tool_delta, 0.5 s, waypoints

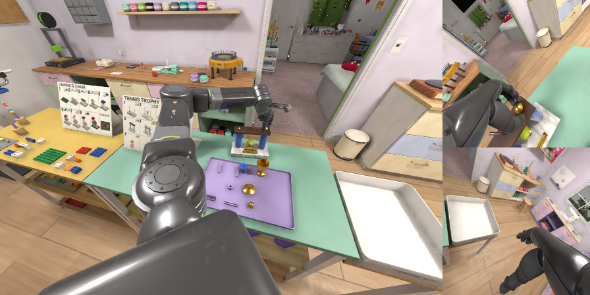R 504 231 -87, 0 100 0, 91 0 41, 96, tips 15 -12 123, 21 106 124, 4 106 125, -13 107 122, -28 104 102. L 214 447 626, 0 100 -1, -54 0 -84, 27, tips 15 -26 124, 24 -68 125, 6 -68 125, -10 -40 62, -21 -40 56. Base. Head 66 42. Camera 612, -1 68 73, 100 1 0

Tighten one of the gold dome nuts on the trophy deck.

R500500500t500500500 L501498500501500378501t500500500i500500501m501500500r500500504l500500504 B500500500
